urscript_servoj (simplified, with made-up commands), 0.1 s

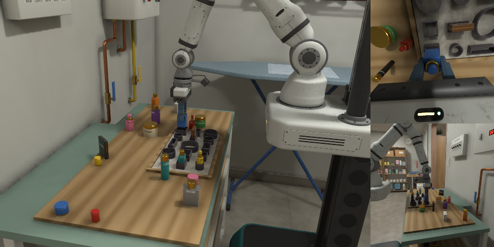R joints 4 37 125 -1 19 -3, 482 -29 93, 0 0 -100, 1 100 0, 32. Torso joints 527. Base. Camera 237 1168 544, 18 -91 -37, -98 -20 2
servoj([0.0669, 0.6409, 2.1774, -0.0089, 0.3238, -0.0446])
rq_move(182)
set_torso([0.527])
set_base([0.000, 0.000, 0.0000])

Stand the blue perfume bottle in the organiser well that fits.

servoj([0.0672, 0.6546, 2.1743, -0.0078, 0.3137, -0.0451])
rq_move(187)
